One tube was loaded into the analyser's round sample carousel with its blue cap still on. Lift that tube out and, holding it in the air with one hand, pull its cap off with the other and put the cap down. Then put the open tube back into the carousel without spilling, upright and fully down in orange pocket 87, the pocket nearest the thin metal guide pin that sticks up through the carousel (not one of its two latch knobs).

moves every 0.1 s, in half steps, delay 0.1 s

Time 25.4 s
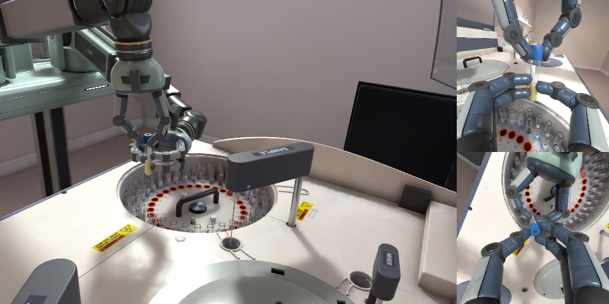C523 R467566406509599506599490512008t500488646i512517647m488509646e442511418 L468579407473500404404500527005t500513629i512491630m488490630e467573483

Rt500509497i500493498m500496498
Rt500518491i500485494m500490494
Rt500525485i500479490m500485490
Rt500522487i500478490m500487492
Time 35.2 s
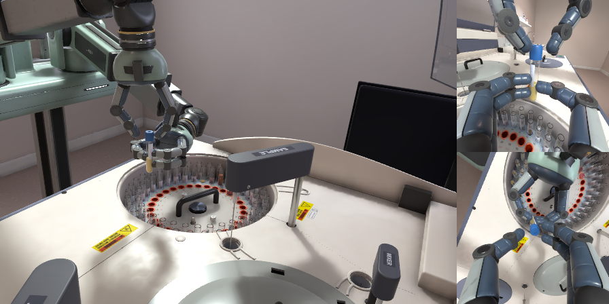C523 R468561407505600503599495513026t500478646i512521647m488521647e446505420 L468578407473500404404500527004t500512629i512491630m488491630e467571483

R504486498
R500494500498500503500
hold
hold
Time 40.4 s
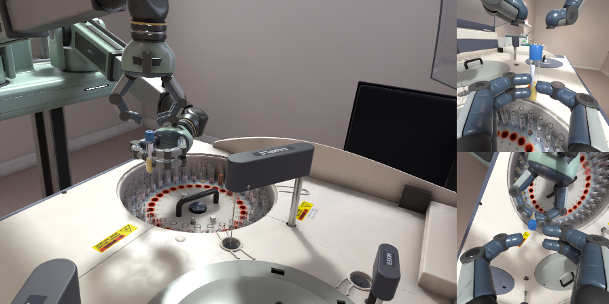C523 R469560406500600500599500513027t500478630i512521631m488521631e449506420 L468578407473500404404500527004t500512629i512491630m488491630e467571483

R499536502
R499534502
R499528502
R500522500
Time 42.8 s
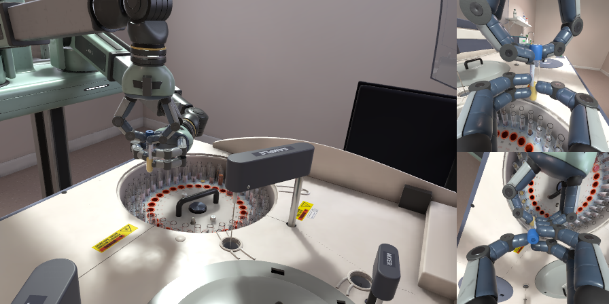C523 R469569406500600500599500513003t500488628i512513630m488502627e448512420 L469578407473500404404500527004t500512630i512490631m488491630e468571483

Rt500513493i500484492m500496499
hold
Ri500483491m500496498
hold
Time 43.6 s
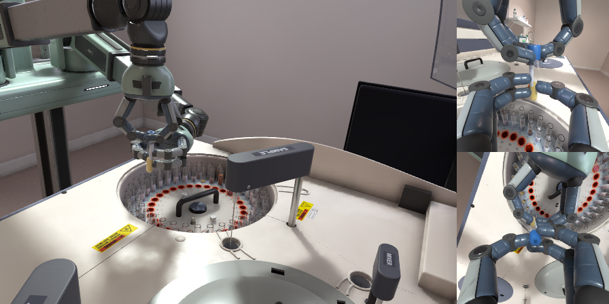C523 R469569406500600500599500513000t500490628i512513631m488498626e448512420 L469578407473500404404501527005t500512630i512490631m488491630e468571482

L496498502494500475500
L496498502494500478500
L496498502496500482500
L496498502497500488500i500515491
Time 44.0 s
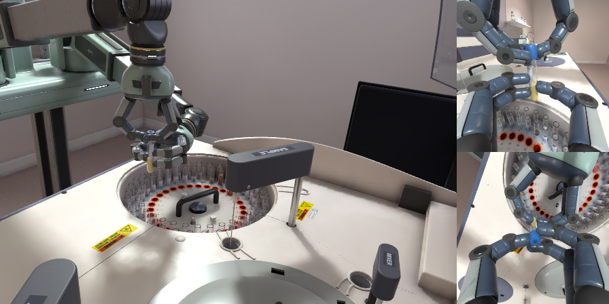C523 R469569407500600500599500513000t500490628i512513631m488498626e448512420 L469578407473500404404513526005t500512630i512488632m488491630e468571482

hold
hold
hold
hold
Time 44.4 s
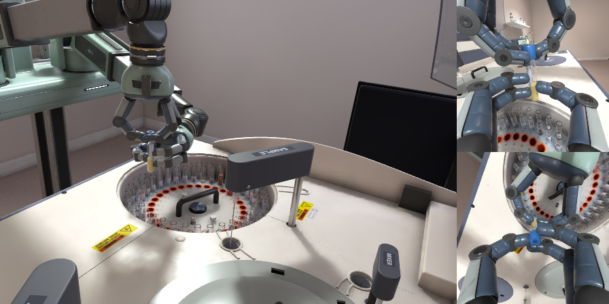C523 R469569407500600500599500513000t500490628i512512631m488498626e448512420 L469578407473500404405516526005t500512630i512488632m488491630e468571483

R503492500
R503488500t500513493i500482489 Lt500486490i500516490
R503484500
R503482500
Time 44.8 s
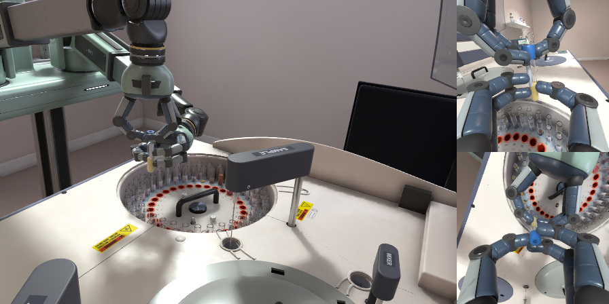C523 R469568407500600500599500513000t500490629i512512631m488498626e448512420 L469577407473500404405516526005t500512630i512488632m488491630e468571482

R503482500
R503482500
hold
hold
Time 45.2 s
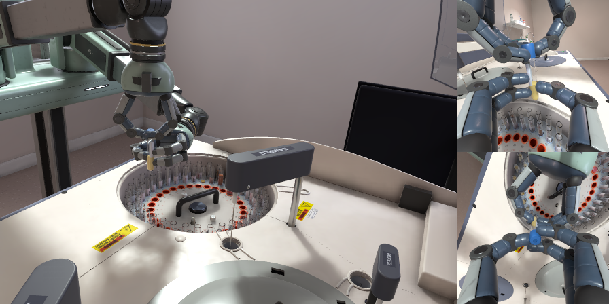C523 R469567407500600500599500513000t500490629i512512632m488498627e448511421 L469577407473500404405516526005t500512630i512488632m488491630e468571483

Ri500481487m500496496
hold
hold
R503486500
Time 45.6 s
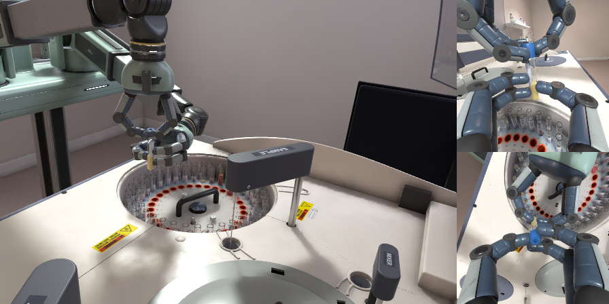C523 R469567407500600500599500513000t500490630i512512632m488498627e448511421 L469577407473500404405516526005t500512630i512488632m488491630e468571483

hold
R501484498 Li500517489m500511493
R501482498
hold
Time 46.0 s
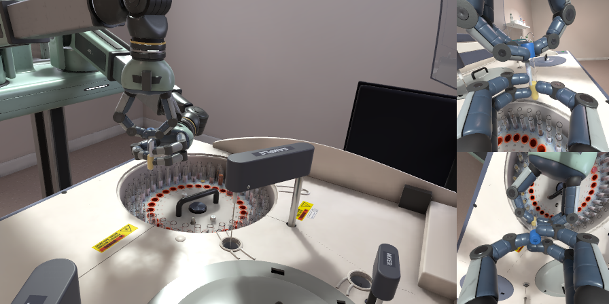C523 R469567407500600500599500513000t500490630i512512632m488498627e448511421 L469577407473500404405516526005t500512630i512488632m488491630e468571483

hold
hold
R503488500500500500500
hold
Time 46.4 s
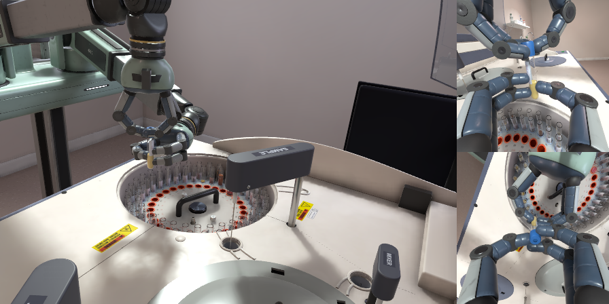C523 R468566407500600500599500513000t500490630i512512632m488498627e448510420 L469577407473500404405516526005t500512630i512488632m488491630e467571482

Lt500484489i500516491m500513493
Rt500511494m500496497
Rt500509496i500484489m500498499
hold
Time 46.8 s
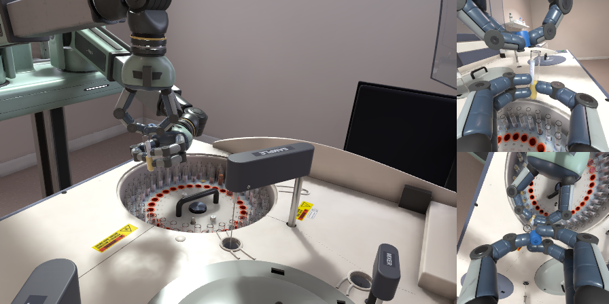C523 R469565406500600500599500513000t500490629i512512631m488498627e448509420 L468578407473500404405517526004t500512630i512491630m488491631e467571483

hold
hold
hold
hold
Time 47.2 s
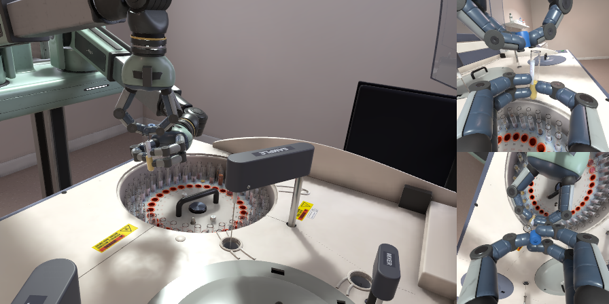C523 R469565406500600500599500513000t500490630i512512631m488498627e449509420 L468578407473500404405517526004t500512630i512491631m488491631e467571483

hold
R500484500
R497472498
R479464484
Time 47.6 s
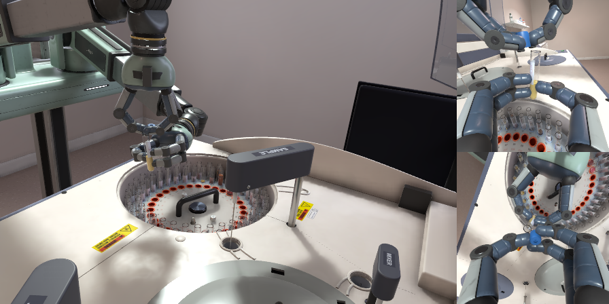C523 R469564406500600500599500513000t500490630i512512631m488498627e449508420 L468578407473500404405517526004t500512630i512491631m488491631e467571483

R457468470
R430488450500502500500 L500498500502500504500
R411516438500504500500 L500498500501500508500
R408548436 L500498500503500512500
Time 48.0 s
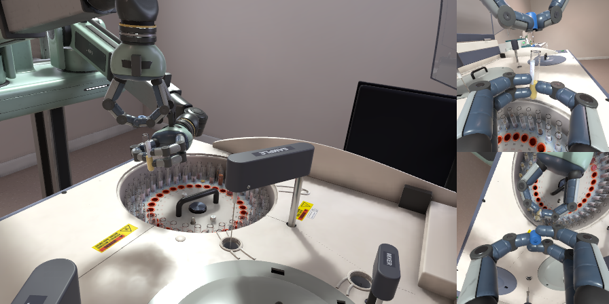C523 R462560401500600500599500513000t500490630i512512631m488498627e441506415 L468578407473500404405516526004t500512630i512491631m488491631e467571483

R413574439500504500500 L500498500504500518500
R429596449500504500500 L500498500506500519500
R443612459499504502500 L499498502506500519500
R459620471499504502500 L499498502504500515500
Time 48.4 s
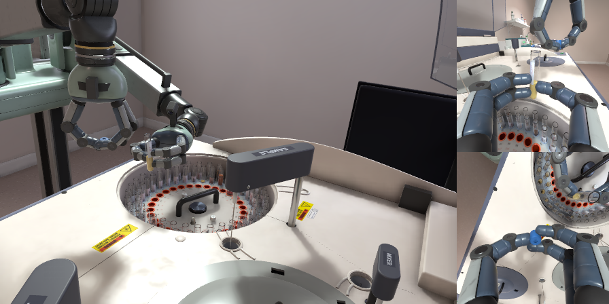C523 R449572392500600500599500510000t500490630i512512631m488498627e429518408 L468578407473500404404507527004t500512630i512491631m488491631e467571483

R470616480 L500498503503500512500
R480596487
R488570493
R494540498 L500498500
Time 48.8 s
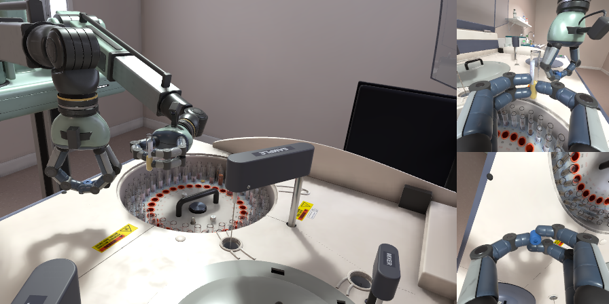C523 R444589388500600500600500509000t500490630i512512631m488498627e426530406 L468578407473500404404500527004t500512630i512491631m488491631e467571483

hold
hold
R502500501
hold
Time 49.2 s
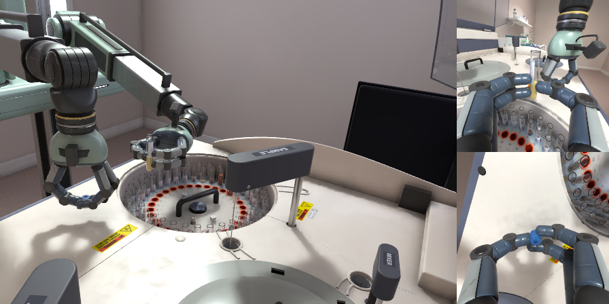C523 R443594388500600500600500509000t500490630i512512631m488498627e426534406 L468578407473500404404500527004t500512630i512491631m488491631e467571483

hold
hold
R499508502t500507497i500485490m500499499
R499516502t500505498i500486491m500501500
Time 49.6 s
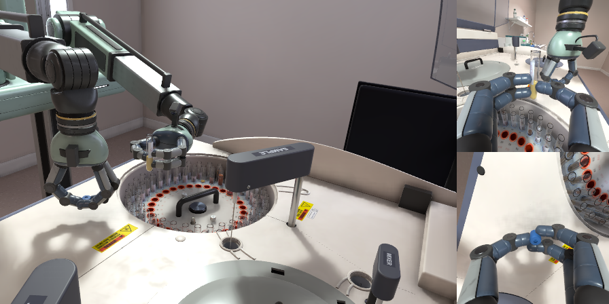C523 R444594388500600500600500509000t500490630i512512631m488498627e426534406 L468578407473500404404500527004t500512630i512491631m488491631e467571483

R499522502t500504499i500488493m500501501
R500522500t500503499i500489494m500502501
R500518500i500490495m500503502
R500514500t500503499i500491496
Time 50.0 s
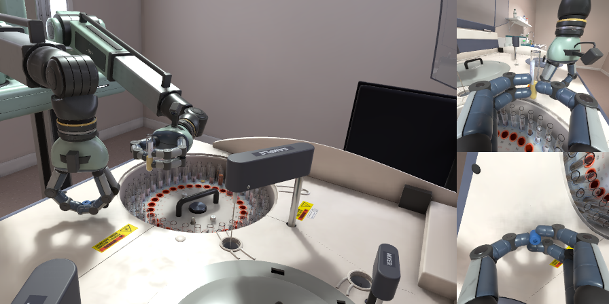C523 R443597388500600500600500509000t500489630i512512632m488498627e426537406 L468578407473500404404500527004t500512630i512491631m488491631e467571483

R499510502
R499508502i500492496m500503502
Rm500504502
Rt500503499
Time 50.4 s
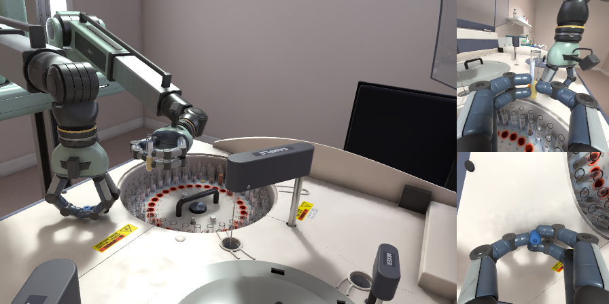C523 R443600388500600500600500509000t500489631i512512632m488499628e426539406 L468578407473500404404500527004t500512630i512491631m488491631e467571483

hold
hold
R502500501i500492496
R502502501
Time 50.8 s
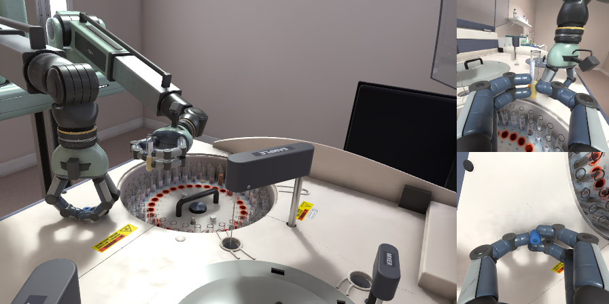C523 R443600388500600500600500509000t500489631i512512632m488500628e426539406 L468578407473500404404500527004t500512630i512491631m488491631e467571483

Rt500502498
hold
Rt500503498i500492496
Ri500492495
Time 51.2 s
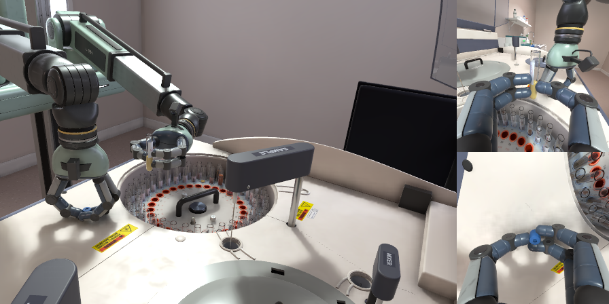C523 R443600388500600500600500509000t500488630i512512632m488500628e426539406 L468578407473500404404500527004t500512630i512491631m488491631e467571483

hold
hold
Rt500502499i500496498m500502501
Rt500500501i500500501m500500499
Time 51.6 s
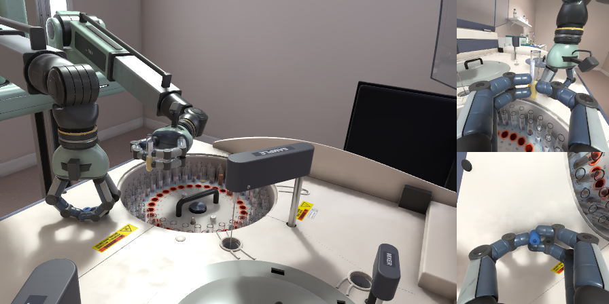C523 R444600388500600500600500509000t500488630i512512631m488500628e426539406 L468578407473500404404500527004t500512630i512491631m488491631e467571483

Rt500498500i500502500m500502500
Rt500495500i500504500m500505501
R500502500t500489499i500510499m500513501
Rt500484499i500515499m500522502
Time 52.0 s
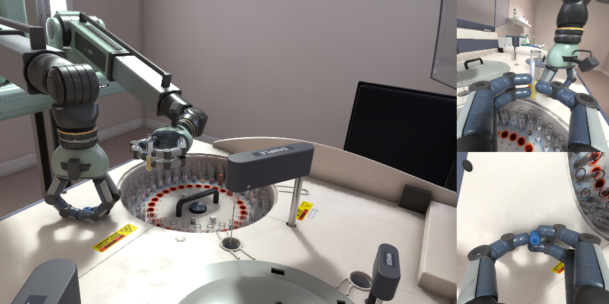C523 R443600388500600500600500509006t500485630i512515631m488501627e426539406 L468578407473500404404500527004t500512630i512491631m488491631e467571483

Rt500485500i500514499m500522503
Rt500489500i500510499m500522503
Rm500508502
Rt500502500i500498500m500500501
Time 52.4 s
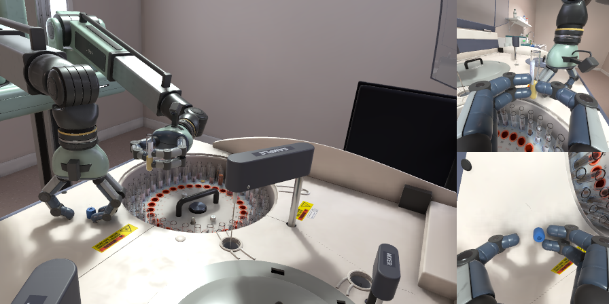C523 R443601388500600500600500509041t500470629i512529630m488526630e426540406 L468578407473500404404500527004t500512630i512491631m488491631e467571483

Rt500506501
Rt500507501i500496501
Ri500496501
Rt500499500i500500501
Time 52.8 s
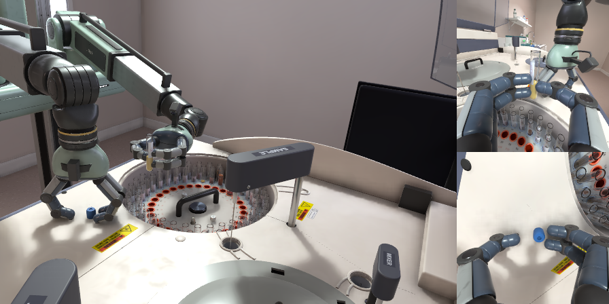C523 R443601388500600500600500509034t500475630i512527630m488524630e426539406 L468578407473500404404500527004t500512630i512491631m488491631e467571483

Rt500500499i500499500m500498500
Rt500502498i500498499m500497499
Rt500503499
Ri500498500
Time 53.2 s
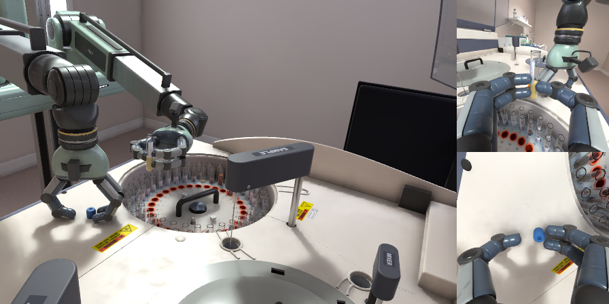C523 R443601388500600500600500509030t500476628i512525630m488522630e426540406 L468578407473500404404500527004t500512630i512491631m488491631e467571483

Rm500499500
Rt500499501i500499501m500502501
hold
Ri500499501
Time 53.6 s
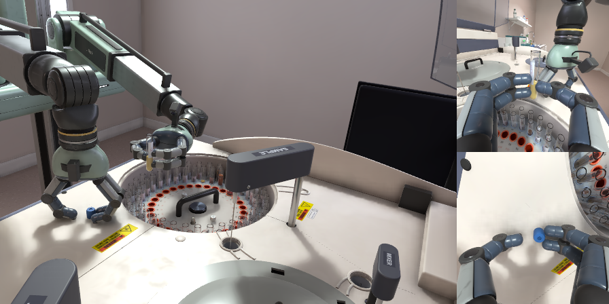C523 R443601388500600500600500509029t500477629i512523630m488521630e426540406 L468578407473500404404500527004t500512630i512491631m488491631e467571483

hold
R503496502i500500501
R506494502m500501501
R509484502
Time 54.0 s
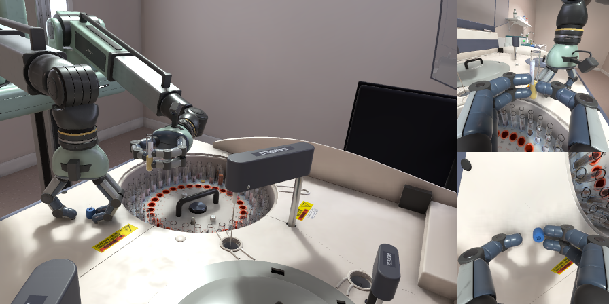C523 R443601388500600500600500509029t500476629i512522630m488522630e426539406 L468578407473500404404500527004t500512630i512491631m488491631e467571483

R507474500
R504458501500500497500
R503446502498500493500
R500430503495500484500
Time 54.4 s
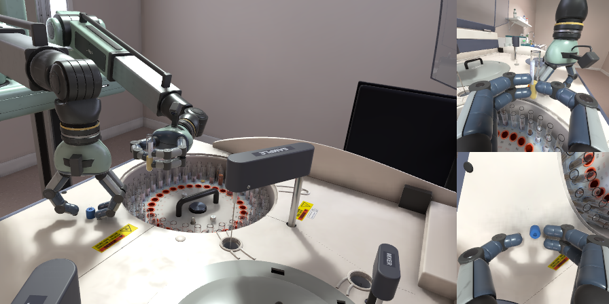C523 R445596388500600500600500509030t500476629i512523631m488523631e426535406 L468578407473500404404500527004t500512630i512491631m488491631e467571483

R498422503492500474500
R496426502492500471500
R496442502492500474500
R497464500
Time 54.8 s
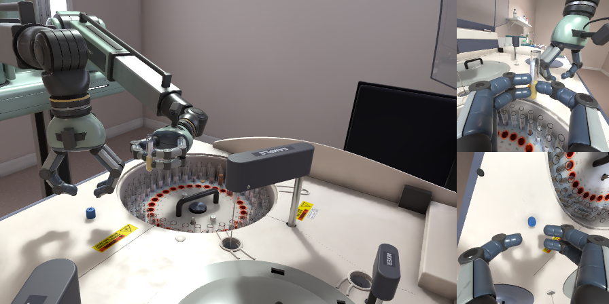C523 R445585388513599496599487509030t500476629i512523631m488523631e419526409 L468578407473500404404500527004t500512630i512491631m488491631e467571483

hold
hold
hold
hold
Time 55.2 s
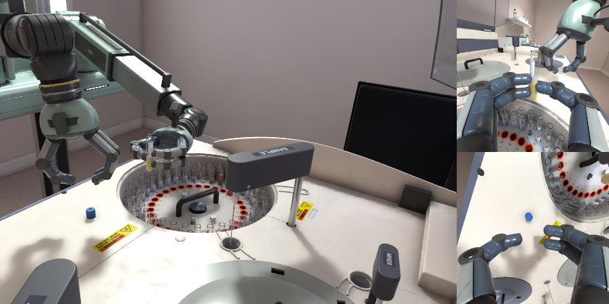C523 R445582388518598494598483509030t500476629i512523631m488523631e417525410 L468578407473500404404500527004t500512630i512491631m488491631e467571483

Rt500498503i500502502m500502502
Rt500489510i500513510m500512510
Rt500470517i500531516m500531516
Rt500459513i500539513m500538513
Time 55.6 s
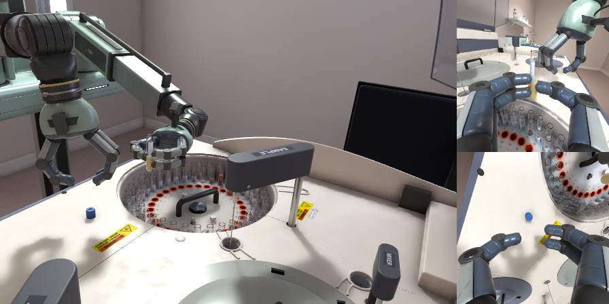C523 R445582388518598494598483509045t500469637i512531638m488531638e417525410 L468578407473500404404500527004t500512630i512491631m488491631e467571483

Rt500463505i500533505m500533505
Ri500518500m500518500
Rt500490498
Ri500506499m500506499
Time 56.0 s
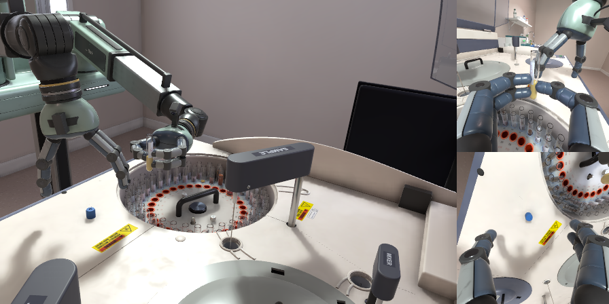C523 R445582388518598494598483509124t500427646i512569647m488568647e417525410 L468578407473500404404500527004t500512630i512491631m488491631e467571483

Rt500499500m500505499
hold
Rt500512500i500488500m500488500
R500496503m500488500
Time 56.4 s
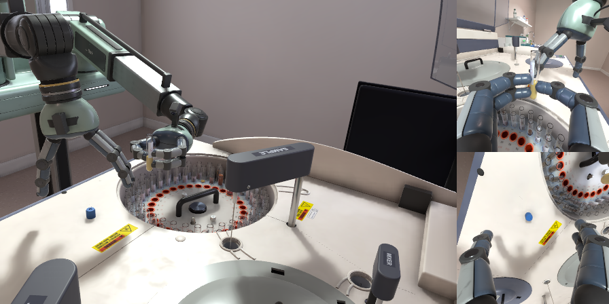C523 R445582388518598494598483509126t500425646i512574646m488573647e417525410 L468578407473500404404500527004t500512630i512491631m488491631e467571483

R500492503t500510499i500489499m500489499
R502488504t500507499i500490499m500490499
R503484502t500506500i500489500m500488500
R503480502500502500500t500506500i500487500m500487500
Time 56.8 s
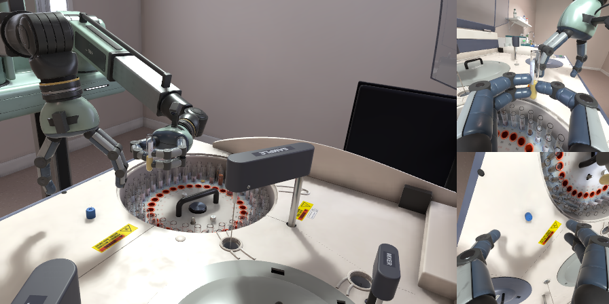C523 R445581388518598494598483509102t500439645i512558646m488558646e417524410 L468578407473500404404500527004t500512630i512491631m488491631e467571483

R504476505t500506500i500487500m500487500
R504470505t500508500i500488500m500488500
R505466506t500508500i500488500m500488500
R505460506t500509500i500488500m500488500
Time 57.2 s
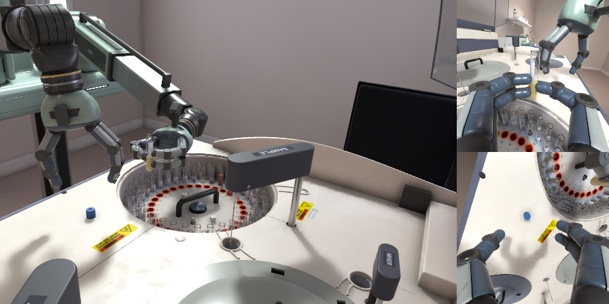C523 R446578389518598494598483508079t500447646i512543646m488542646e417522410 L468578407473500404404500527004t500512630i512491631m488491631e467571483

R507458508t500509500i500488500m500488500
R507456508t500510500i500488500m500488500
R510454507500502500500t500510500i500488500m500489500
R508454509t500512500i500495500m500495500
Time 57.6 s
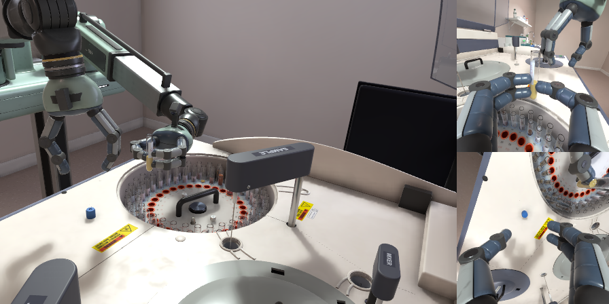C523 R447572390518598494598483508053t500458646i512529647m488528647e418516411 L468578407473500404404500527004t500512630i512491631m488491631e467571483

R510456510t500512500i500495500m500496500
R512456511t500512500
R514458515t500503499i500497499m500497499
R517460518500502500500t500510497i500491498m500490498
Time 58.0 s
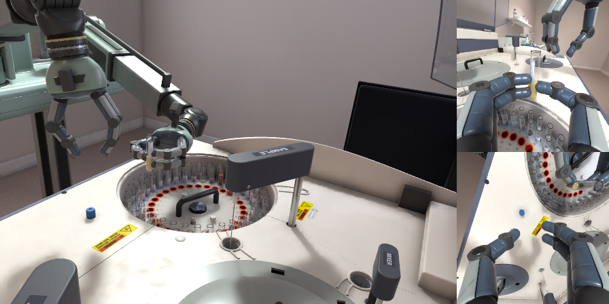C523 R448565391518598494598483507032t500472646i512521647m488522646e420511412 L468578407473500404404500527004t500512630i512491631m488491631e467571483

R520464520t500504499i500498500m500498500
R523468522t500511497i500494498m500494498
R526474525t500499501i500502501m500502501
R530478527t500498502i500504501m500504501
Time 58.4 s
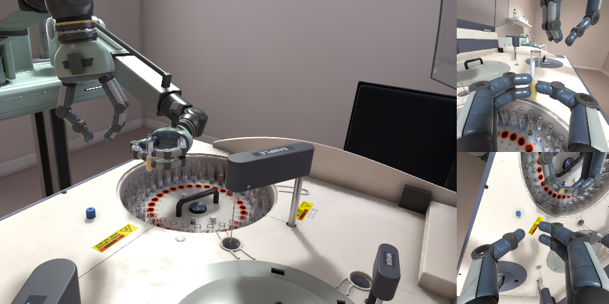C523 R452559394518598494598483507016t500482643i512515645m488515645e424505415 L468578407473500404404500527004t500512630i512491631m488491631e467571483

R531484528
R533488530500502500500
R533494532
R533496532
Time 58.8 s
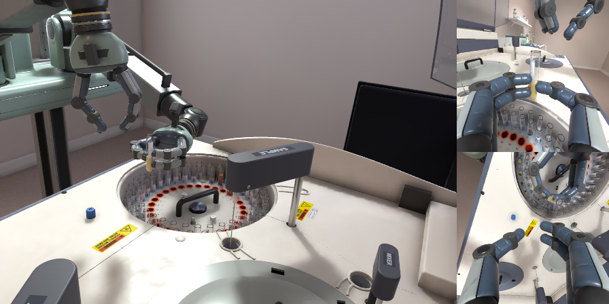C523 R456557398518598494598483506024t500478646i512519646m488520646e427503418 L468578407473500404404500527004t500512630i512491631m488491631e467571483

R532498531
R532500531
R531500528
R530500527500502500500
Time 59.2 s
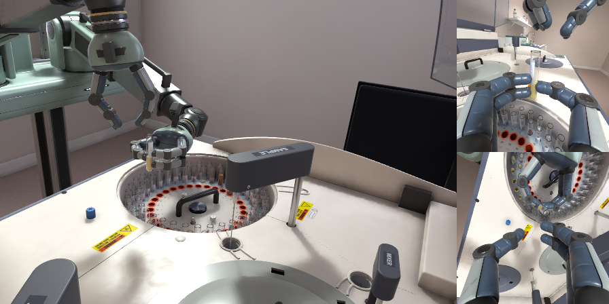C523 R462556404517598494598483506025t500478646i512520646m488520646e433503423 L468578407473500404404500527004t500512630i512491631m488491631e467571483

R526500525
R522500521
R518500519
R514498515
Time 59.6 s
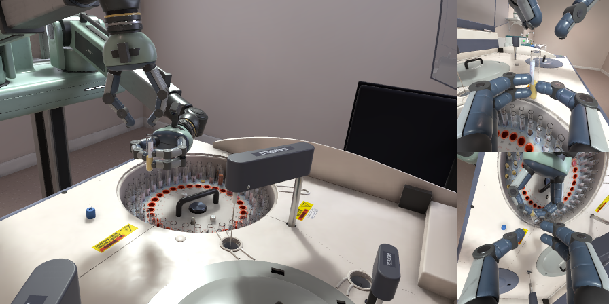C523 R466557407517598493598483505025t500478646i512520646m488520646e436504426 L468578407473500404404500527004t500512630i512491631m488491631e467571483

R512498511
R507498508
R504504505
R500514503
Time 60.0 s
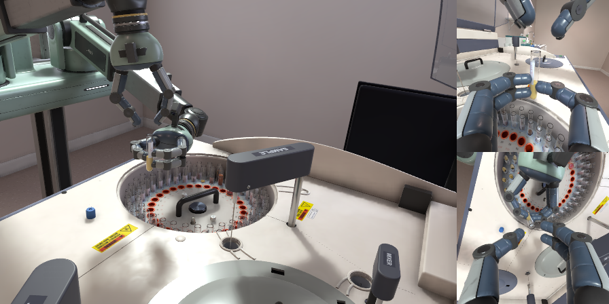C523 R468557409517598493598483505025t500478646i512520646m488520646e437504427 L468578407473500404404500527004t500512630i512491631m488491631e467571483

R499524502
R499534502
R499538502
R499538502
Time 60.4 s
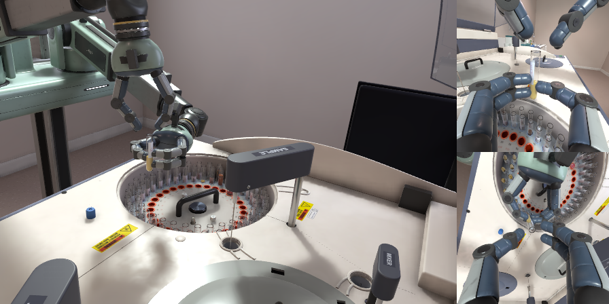C523 R468560409517598493598483505025t500478646i512520646m488520646e437506427 L468578407473500404404500527004t500512630i512491631m488491631e467571483

R499530502
hold
hold
hold
